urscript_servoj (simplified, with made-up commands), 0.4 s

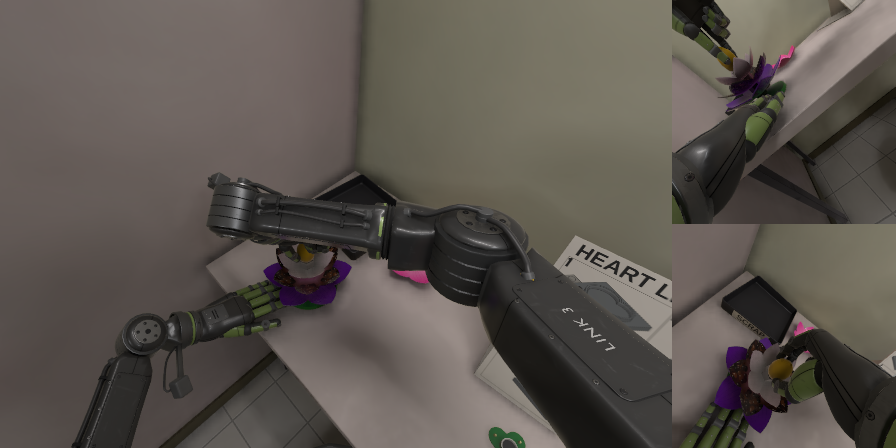R joints 74 -16 -91 68 43 -109 122, 466 115 909, 1 -1 -100, 74 -67 1, 27, tips 15 28 124, 25 70 125, 6 68 125, -10 40 62, -21 39 56. L joints -14 13 13 103 68 -65 -70, 369 213 746, 22 -26 -94, -61 71 -35, 30, tips 56 -104 74, 27 -144 96, 4 -154 102, -17 -145 97, -39 -122 86. Torso joints 451. Base. Head 7 49. Camera 98 12 1417, 66 8 -75, 12 -99 0
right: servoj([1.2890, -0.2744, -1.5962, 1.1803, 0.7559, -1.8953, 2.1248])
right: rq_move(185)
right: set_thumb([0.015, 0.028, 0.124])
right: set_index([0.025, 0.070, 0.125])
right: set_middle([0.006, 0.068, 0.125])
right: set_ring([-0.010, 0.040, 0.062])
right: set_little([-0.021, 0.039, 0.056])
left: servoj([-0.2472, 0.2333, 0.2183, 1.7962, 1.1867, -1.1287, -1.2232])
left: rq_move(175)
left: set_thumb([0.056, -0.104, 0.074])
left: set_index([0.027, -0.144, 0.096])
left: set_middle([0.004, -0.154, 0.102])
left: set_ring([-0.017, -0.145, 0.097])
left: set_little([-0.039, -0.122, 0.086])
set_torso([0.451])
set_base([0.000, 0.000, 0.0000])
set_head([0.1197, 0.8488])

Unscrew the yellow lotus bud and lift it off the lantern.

right: servoj([1.3250, -0.0214, -1.6443, 1.5417, 0.6815, -1.5158, 1.6127])
right: rq_move(224)
right: set_thumb([0.017, 0.044, 0.119])
right: set_index([0.023, 0.057, 0.122])
right: set_middle([0.006, 0.058, 0.122])
right: set_ring([-0.010, 0.041, 0.058])
right: set_little([-0.021, 0.039, 0.053])
left: servoj([-0.2373, 0.2398, 0.1993, 1.7862, 1.1302, -1.1382, -1.1819])
left: rq_move(215)
left: set_middle([0.003, -0.132, 0.119])
left: set_ring([-0.017, -0.146, 0.097])
left: set_little([-0.040, -0.123, 0.084])
